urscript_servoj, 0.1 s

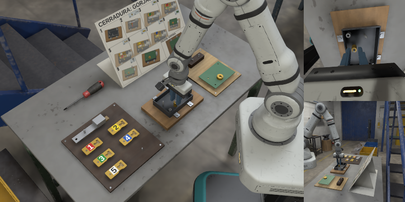R joints 23 29 134 -1 16 108, 401 -145 53, 0 0 -100, 77 -64 0, 20. Torso joints 589. Base. Camera 415 720 1124, 6 -62 -78, -100 -9 0
servoj([0.4001, 0.5107, 2.3433, -0.0092, 0.2859, 1.8789])
rq_move(209)
set_torso([0.589])
set_base([0.000, 0.000, 0.0000])

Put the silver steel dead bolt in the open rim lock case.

servoj([0.3514, 0.4915, 2.2872, -0.0088, 0.3635, 1.9270])
rq_move(158)
